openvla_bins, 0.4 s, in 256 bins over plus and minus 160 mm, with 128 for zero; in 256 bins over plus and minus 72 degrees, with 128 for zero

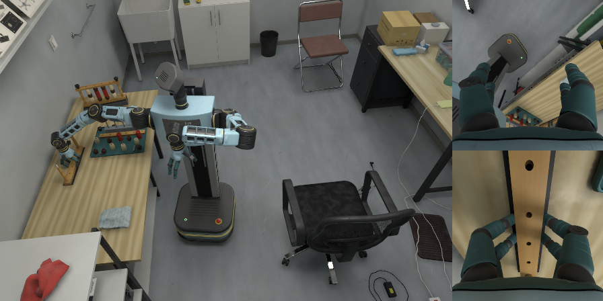R -963 84 1980, 6 68 74, 100 -9 1, 33, tips 19 -23 130, 19 27 131, -19 27 130, -19 -23 130. L -206 73 1492, 5 67 74, -66 58 -48, 112, tips 19 66 131, 19 -66 131, -19 -66 131, -19 66 131. Base. Camera 2262, -5 -68 -74

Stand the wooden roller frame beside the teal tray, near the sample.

130 112 102 128 124 123 42 128 128 128 128 128 128 128 128 128 128 128 128 128 128 128 128 128 128 255 128 128 128 128 128 128 128 128 128 128 128 128 128 128 128
